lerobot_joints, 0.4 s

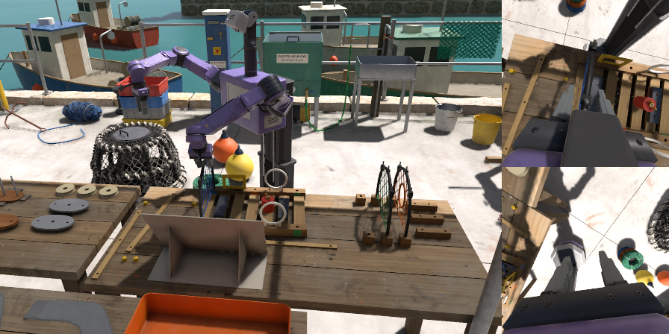R joints 142 62 44 101 78 107 -4, 487 -353 345, 0 0 -100, -1 -100 0, 50. L joints 134 39 27 99 -2 -80 -92, 451 204 247, -33 -38 -86, -75 66 0, 42. Torso joints 830. Base. Camera 1178 1583 1033, -51 -73 -46, -81 59 -2
{"right_j1.pos": 142.2, "right_j2.pos": 62.0, "right_j3.pos": 43.6, "right_j4.pos": 100.9, "right_j5.pos": 78.2, "right_j6.pos": 106.6, "right_j7.pos": -4.3, "right_grip.pos": 53, "left_j1.pos": 133.6, "left_j2.pos": 39.0, "left_j3.pos": 27.5, "left_j4.pos": 99.0, "left_j5.pos": -2.2, "left_j6.pos": -79.7, "left_j7.pos": -91.7, "left_grip.pos": 44, "t1.pos": 830.1, "forward.pos": 0.0, "left.pos": 0.0, "turn_left.pos": 0.0}

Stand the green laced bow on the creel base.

{"right_j1.pos": 142.2, "right_j2.pos": 62.0, "right_j3.pos": 43.6, "right_j4.pos": 100.9, "right_j5.pos": 78.2, "right_j6.pos": 106.7, "right_j7.pos": -4.3, "right_grip.pos": 53, "left_j1.pos": 134.1, "left_j2.pos": 39.1, "left_j3.pos": 27.5, "left_j4.pos": 98.4, "left_j5.pos": -1.5, "left_j6.pos": -81.0, "left_j7.pos": -91.5, "left_grip.pos": 47, "t1.pos": 830.2, "forward.pos": -0.1, "left.pos": 0.0, "turn_left.pos": 0.0}
